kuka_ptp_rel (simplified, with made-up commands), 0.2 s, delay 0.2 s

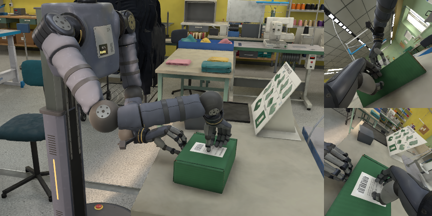R joints 46 19 -41 72 73 -78 -51, 570 -69 97, -6 3 -100, 15 99 2, 30, tips 13 25 124, 21 69 125, 3 72 126, -13 70 122, -27 72 109. L joints 9 4 -71 83 91 70 -80, 458 -69 59, 85 0 -53, -53 0 -85, 15, tips 15 -31 124, 21 -61 125, 4 -62 125, -13 -63 122, -28 -64 110. Torso joints 760. Base. Camera 769 -1064 591, -34 88 -34, 93 37 2

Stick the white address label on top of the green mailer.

R: PTP_REL {A1 -1.97, A2 1.47, A3 0.05, A4 4.42, A5 -0.41, A6 0.03, A7 2.19}
R: GRIP(34.3)
R: SET_middle({middle_x 1.2, middle_y -1.6, middle_z -1.0})
L: PTP_REL {A1 -0.04, A2 0.01, A3 -0.04, A4 0.07, A5 -0.05, A6 0.05, A7 -0.04}
L: GRIP(16.0)
